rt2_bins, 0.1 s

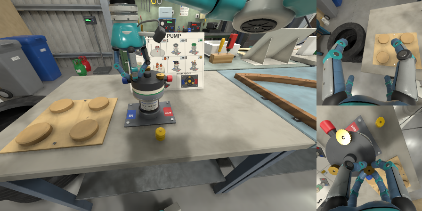R 468 -83 187, 0 0 -100, 8 100 0, 19, tips 0 -16 122, 16 0 122, 0 16 122, -17 0 122. L 450 313 284, 71 5 -71, 37 -88 30, 122, tips 0 68 123, 68 0 123, 0 -67 124, -68 0 123. Base. Head -23 39. Camera 155 -33 318, 72 -30 -63, -38 -92 0

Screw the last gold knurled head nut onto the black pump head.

0 128 128 128 129 127 125 211 128 127 128 129 128 128 128 129 128 127 128 128 128 128 128 128 128 128 7 128 128 128 128 128 128 128 128 128 128 128 128 128 128 128 128 128
